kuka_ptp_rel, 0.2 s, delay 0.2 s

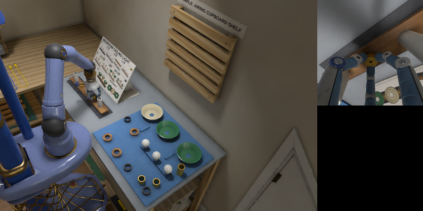R joints -58 32 -18 111 15 40 0, 378 296 50, 0 0 -100, 86 51 0, 19, tips 0 -15 145, 16 11 146, -15 10 146. Torso joints 517. Base. Camera -52 -881 1200, 46 54 -70, 81 -58 8

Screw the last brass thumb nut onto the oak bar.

PTP_REL {A1 -4.81, A2 1.41, A3 -6.01, A4 -0.09, A5 4.95, A6 1.11, A7 21.83}
GRIP(4.2)
